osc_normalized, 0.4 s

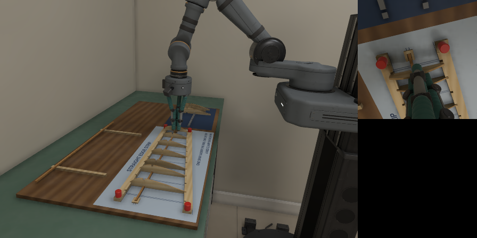R 517 1 848, 0 0 -100, -87 -50 0, 8. Base. Camera 331 941 1224, 18 -92 -34, -98 -20 4

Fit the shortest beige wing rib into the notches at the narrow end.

[-0.008, -0.003, -0.025, 0.000, 0.000, 0.000, 0.90, 0.000, 0.000, 0.000]
